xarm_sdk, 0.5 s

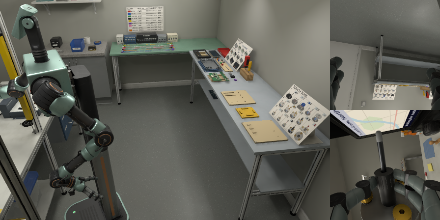R 667 -359 1212, 60 80 0, -10 8 -99, 21, tips 0 -19 145, 12 19 146, -12 20 146. L -27 298 882, -76 10 -64, -14 -99 0, 126, tips 0 75 145, 12 -74 147, -12 -74 147. Base. Camera 76 1258 1964, -41 -73 -54, -87 50 -1
right.set_servo_cartesian([666.8, -358.5, 1212.2, -89.7, 7.4, -36.8])
right.set_gripper_position(141)
right.move_thumb(0.0, -18.9, 144.7)
right.move_index(11.5, 18.5, 146.2)
right.move_middle(-11.5, 19.8, 146.3)
left.set_servo_cartesian([-26.9, 297.8, 881.7, 179.8, 49.8, -8.1])
left.set_gripper_position(850)
left.move_thumb(0.0, 75.1, 145.5)
left.move_index(11.5, -74.1, 146.5)
left.move_middle(-11.5, -74.1, 146.5)
base.move(0.0, 0.0, 0.0)

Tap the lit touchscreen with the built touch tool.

right.set_servo_cartesian([672.6, -363.2, 1214.2, -89.3, 8.0, -36.6])
right.set_gripper_position(43)
right.move_thumb(0.0, 10.3, 130.6)
right.move_index(11.5, -10.3, 131.4)
right.move_middle(-11.5, -10.1, 132.3)
left.set_servo_cartesian([-26.8, 297.9, 881.7, 179.8, 49.8, -8.2])
